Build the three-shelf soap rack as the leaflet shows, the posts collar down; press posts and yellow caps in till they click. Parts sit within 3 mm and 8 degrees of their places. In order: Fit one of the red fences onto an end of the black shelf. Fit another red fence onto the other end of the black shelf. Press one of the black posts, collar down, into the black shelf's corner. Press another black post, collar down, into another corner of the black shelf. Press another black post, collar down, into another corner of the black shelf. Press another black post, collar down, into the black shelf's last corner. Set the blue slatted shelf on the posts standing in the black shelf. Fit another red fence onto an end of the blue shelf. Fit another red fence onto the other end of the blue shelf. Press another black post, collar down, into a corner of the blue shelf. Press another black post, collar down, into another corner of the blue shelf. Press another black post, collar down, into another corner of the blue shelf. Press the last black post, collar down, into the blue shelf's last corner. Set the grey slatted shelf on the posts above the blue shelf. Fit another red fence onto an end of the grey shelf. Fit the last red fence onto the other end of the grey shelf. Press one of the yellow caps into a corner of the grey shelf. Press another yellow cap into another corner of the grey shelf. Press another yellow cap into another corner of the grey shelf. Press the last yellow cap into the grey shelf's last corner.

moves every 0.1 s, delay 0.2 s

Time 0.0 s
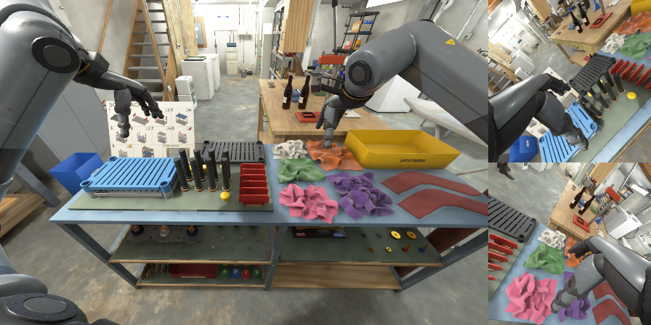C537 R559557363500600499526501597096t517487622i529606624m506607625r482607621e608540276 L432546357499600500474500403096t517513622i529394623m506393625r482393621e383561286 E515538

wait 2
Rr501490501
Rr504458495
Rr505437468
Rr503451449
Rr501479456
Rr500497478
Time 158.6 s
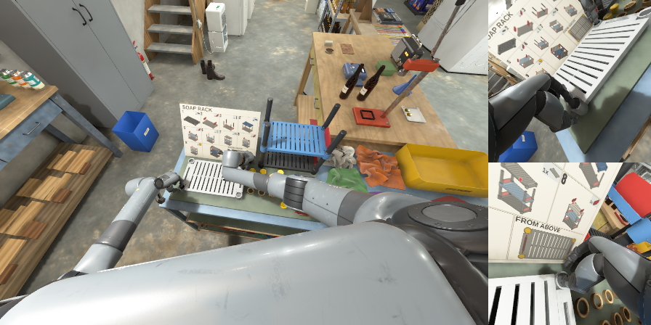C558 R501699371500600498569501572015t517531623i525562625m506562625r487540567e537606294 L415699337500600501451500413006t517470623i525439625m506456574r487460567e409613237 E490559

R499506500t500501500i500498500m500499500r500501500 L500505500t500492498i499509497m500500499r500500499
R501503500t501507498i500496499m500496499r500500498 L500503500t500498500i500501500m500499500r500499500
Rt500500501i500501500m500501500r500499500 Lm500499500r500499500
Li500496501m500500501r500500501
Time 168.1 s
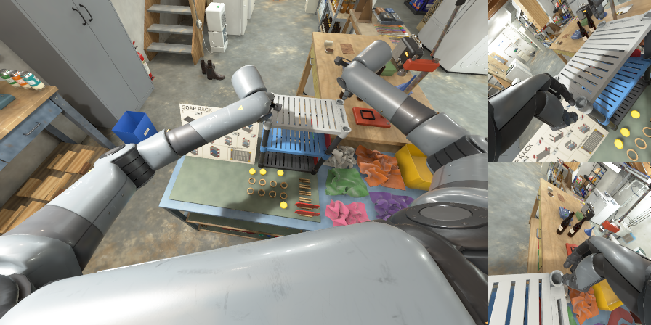C559 R608610401498600503567499574020t516529623i525565625m506566624r487542561e611568292 L515612374499600502453501412012t517473623i525433625m506456568r487459561e431581299 E490559

R514499449499494500500r500499504 L450498507i500499500m500501505e467500489
R509504454499495500500 L454498506t501501500r500500502e471499490
R504507462499496500500r500500501e512460468 L461498506
R501510466499495500500r500500501 L464500506
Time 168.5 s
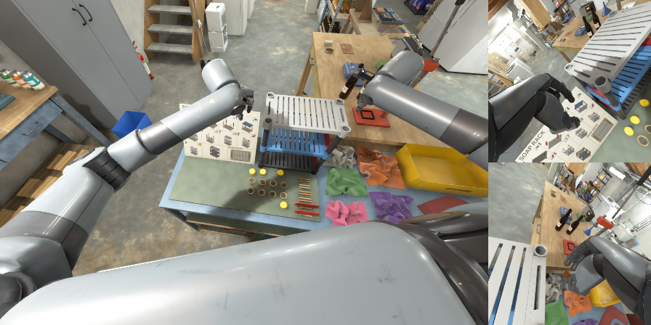C558 R614610380499600503560498580025t516526623i525568625m506568624r487540566e623554272 L493611378499600502453502412019t517478624i526429625m506456575r487460566e417581296 E490559

R498517464499494500500e507499466 L460499508
R496524458499494500500e506526459 L454499508
R494527457499493500500 L454498507
R488531460499491500500 L459498505
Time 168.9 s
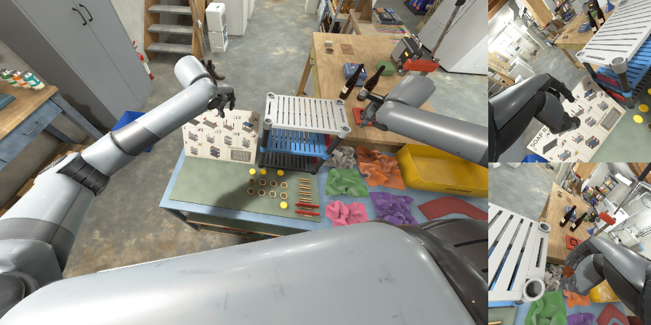C559 R612618363499600502552499585025t516526623i525568625m506568624r487540567e626551256 L474610380499600502453501412019t517478624i526429625m506456575r487460566e407579290 E490559

R483537464499491500500 L470500503
R480539469499493500500 L483500503
R479541473499493500500 L492500503
R479543474500493500500e495517486 L496501502
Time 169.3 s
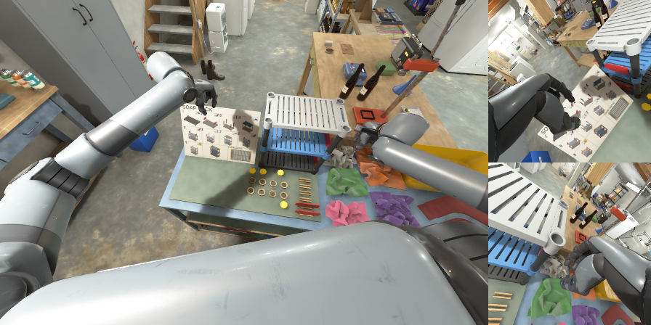C558 R605634348499600501541499591025t516526623i525568625m506568624r487540567e625559244 L463610382499600502453501412019t517478624i526429625m506456575r487460566e402578287 E490559

R478542474500494501500e493521486
R477541474499494501500e491525485
R476541473499494500500e489527485 L499499499
R477541473500494500500e488525484
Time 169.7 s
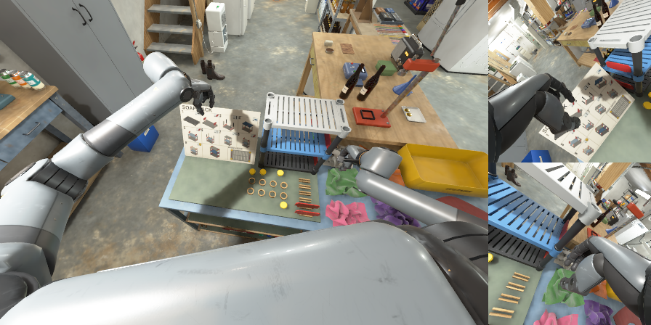C558 R595654336499600500532500595025t516526623i525568625m506568624r487540567e622569237 L462611382499600502453501412019t517478624i526429625m506456575r487460566e401578287 E490559

R477541474500494500500
R478541474500493500500
R478541474500493500500
R478542474500494500500
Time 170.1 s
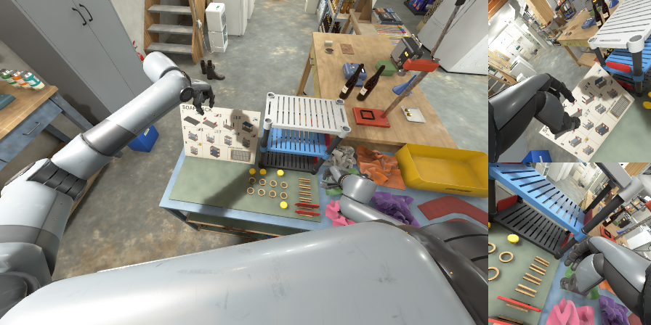C559 R586669326500600500524500597025t516526623i525568625m506568624r487540567e616580229 L462611382499600502453501412019t517478624i526429625m506456575r487460566e401578287 E490559

R480539476500495501500
R483534480499495501500e484517491 L500500500
R490525488e489512496
R496515496500499500500e493508499
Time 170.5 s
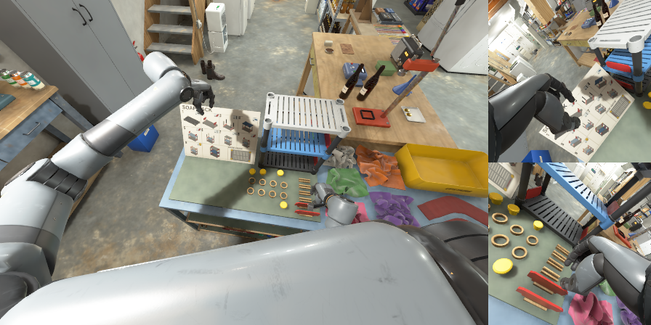C558 R577686316500600499515501599025t516526623i525568625m506568624r487540567e607590224 L462611382499600502453501412019t517478624i526429625m506456575r487460566e401578287 E490559

R499508499
R501504500
R500502500
hold
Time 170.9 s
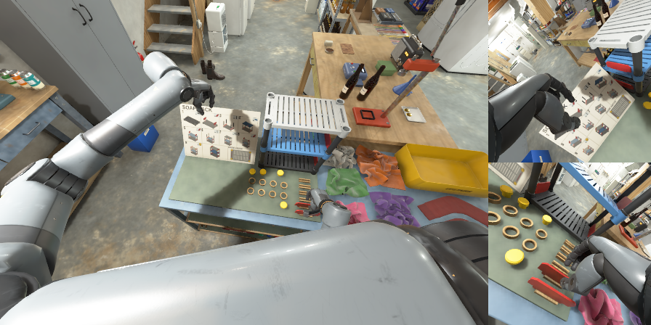C559 R576691314500600499514501599025t516526623i525568625m506568624r487540567e605593223 L462611382499600502453501412019t517478624i526429625m506456575r487460566e401578287 E490559

hold
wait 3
L500501500
hold
hold
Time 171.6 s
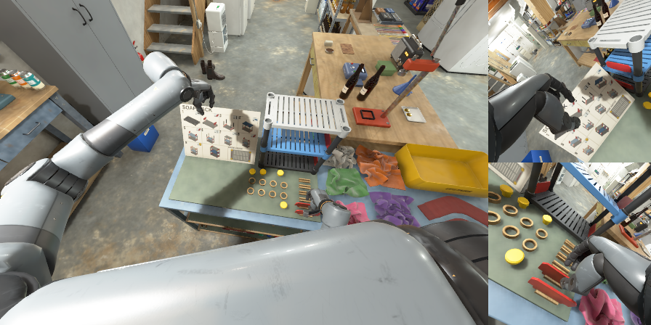C559 R576691314500600499514501599025t516526623i525568625m506568624r487540567e605593223 L462611382499600502453501412019t517478624i526429625m506456575r487460566e401578287 E490559

hold
R500503499t501504500i499494499m500496500
R500507499
R500510499t500504500i499494500m500496500
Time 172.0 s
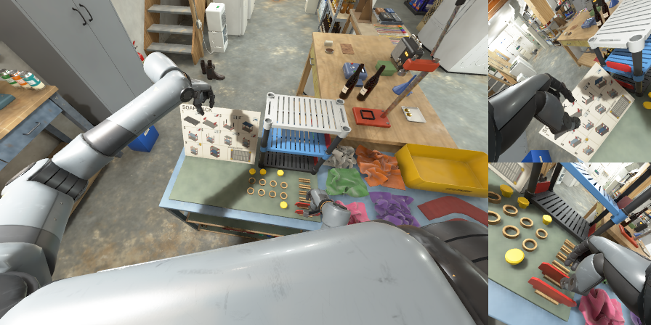C559 R576692314500600499514501599020t517528623i525564625m506566624r487540567e604593223 L462611382499600502453501412019t517478624i526429625m506456575r487460566e401578287 E490559

R500511499t500503500i500496500m500495500
R500509499t500503500i500496500
R500506500t500504500i500495500m500495500
R500504500t500504500i500496500m500495500
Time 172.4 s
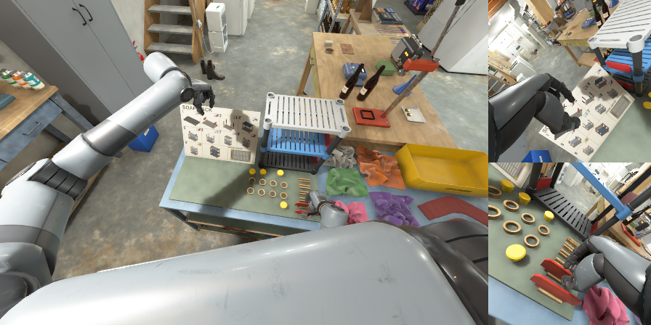C559 R576696314500600499514501599012t517532623i525559624m506561624r487540567e602596223 L462611382499600502453501412019t517478624i526429625m506456575r487460566e401578287 E490559

R500502500t500504500i500495500m500495500
Rt500504500i500495500m500495500
Rt500504500m500495500
Rt500503499i500498499m500499499
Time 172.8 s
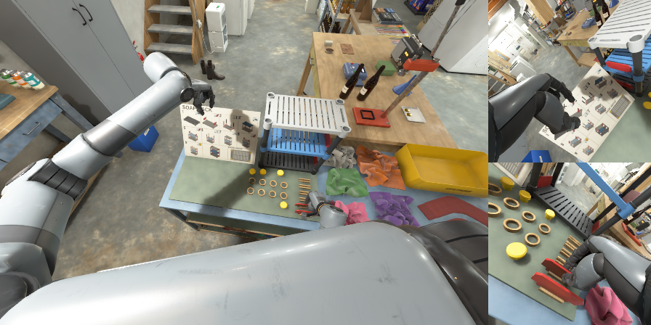C558 R576697314500600499514501599002t517536624i524554625m506554625r487540567e601597223 L462611382499600502453501412019t517478624i526429625m506456575r487460566e401578287 E490559

Rt501511496i500495497m500497497r500500498
Rt502518493i499492496m500494496r500500497
Rt502518493i499491496m500492496r500500497
R500497500i499490496r500500497
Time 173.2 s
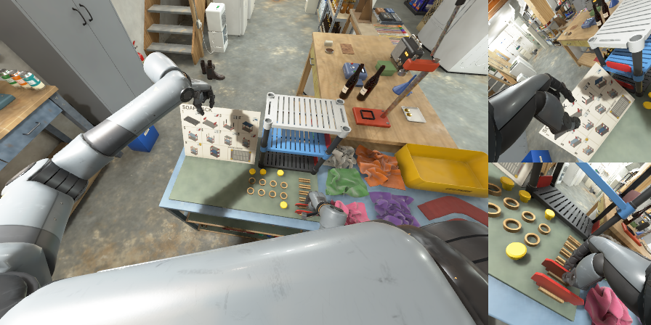C559 R576697314500600499514501599000t517538623i524554624m506554624r487540565e601597223 L462611382499600502453501412019t517478624i526429625m506456575r487460566e401578287 E490559

R500491500r500500497
R501481501r500500497
R503469502r500500497
R506464505500502500500e520477502
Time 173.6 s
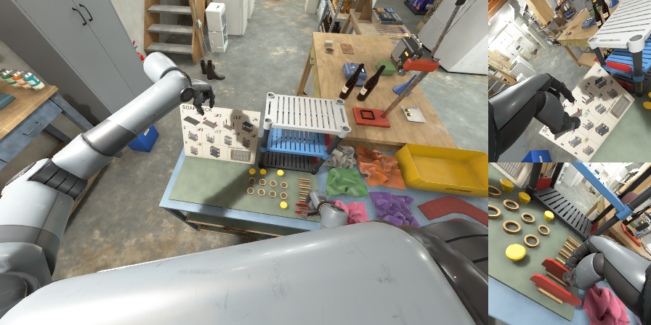C559 R576693314500600499514501599000t517538623i524554624m506554624r487540561e603594223 L462611382499600502453501412019t517478624i526429625m506456575r487460566e401578287 E490559

R510465509500505500500r500501497e517480504
R515466514500508500500e515483506
R520464519500511500500e514483509
R524461522500512500500r500501499e514482511
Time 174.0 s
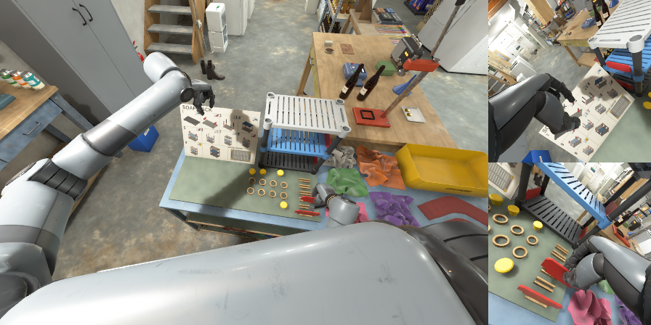C558 R581677318499600500521501598000t517538623i524554624m506554624r487541558e611585224 L462611382499600502453501412019t517478624i526429625m506456575r487460566e401578287 E490559

R526460524501512499500e514482511
R526459524501513499500
R526458524500513499500
R526459523500512499500
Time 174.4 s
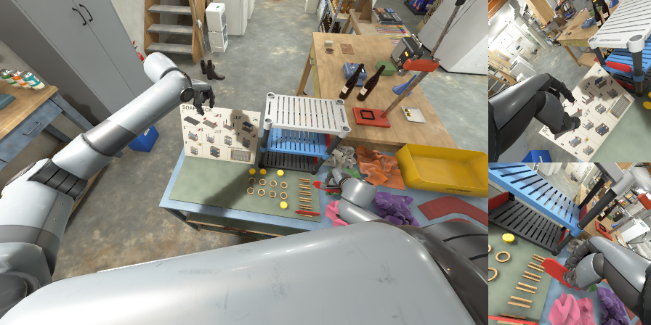C559 R592660328500600501540500592000t517538623i524554624m506554624r487542557e617578228 L462611382499600502453501412019t517478624i526429625m506456575r487460566e401578287 E490559

R526459524501512499500e509486515
R527459524501513499500
R527459524500513500500
R527459524500513500500
